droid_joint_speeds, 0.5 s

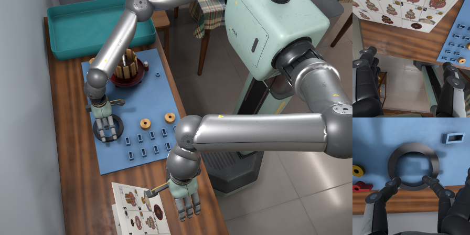R joints 89 5 -123 51 -62 19 58, 657 -105 82, 1 0 -100, 12 99 0, 42, tips 0 -30 148, 23 102 129, 0 30 150, -23 101 131. L joints -40 136 36 100 -70 31 -135, 532 360 346, 0 0 -100, 0 -100 0, 126, tips 0 76 145, 23 -74 147, 0 -74 147, -23 -74 147. Torso joints 804. Base. Camera 664 555 1183, -23 -44 -87, -91 40 4

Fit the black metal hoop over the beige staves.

[0.00, 0.00, 0.00, 0.00, 0.00, 0.00, 0.00, 0.00, 0.000, -0.084, -0.041, 0.000, 0.000, 0.000, 0.000, 0.094, -0.040, 0.000, 0.000, 0.000, 0.00, 0.00, 0.00, 0.00, 0.00, 0.00, 0.00, 0.00, 0.000, 0.000, 0.000, 0.000, 0.000, 0.000, 0.000, 0.000, 0.000, 0.000, 0.000, 0.000, 0.000, 0.000, 0.000, 0.000]
